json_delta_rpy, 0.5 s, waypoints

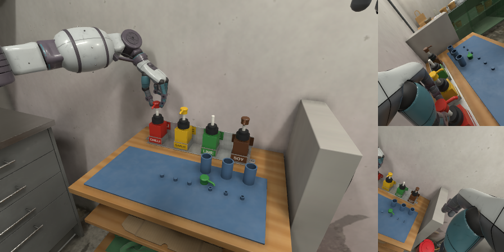R 520 -330 509, 0 0 -100, 100 0 0, 119, tips 21 -14 152, 30 130 154, 6 130 155. L 906 207 183, 0 -2 -100, -12 99 -2, 11, tips 22 -37 153, 23 -81 154, 9 -56 79. Camera 255 -270 472, 80 40 -44, 46 -89 2

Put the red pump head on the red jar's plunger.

{"right": {"position": {"x": 0.4, "y": 0.5, "z": 0.2}, "rotation": {"roll": 0.0, "pitch": 0.0, "yaw": 0.1}, "thumb": {"thumb_x": -0.1, "thumb_y": 0.1, "thumb_z": 0.0}, "index": {"index_x": 0.0, "index_y": -0.1, "index_z": 0.0}}, "left": {"position": {"x": -0.1, "y": 1.1, "z": -4.3}, "grip": 0.00, "thumb": {"thumb_x": 2.1, "thumb_y": -22.2, "thumb_z": -6.0}, "index": {"index_x": 4.0, "index_y": 22.0, "index_z": -5.9}, "middle": {"middle_x": 0.0, "middle_y": 0.0, "middle_z": -0.9}}}
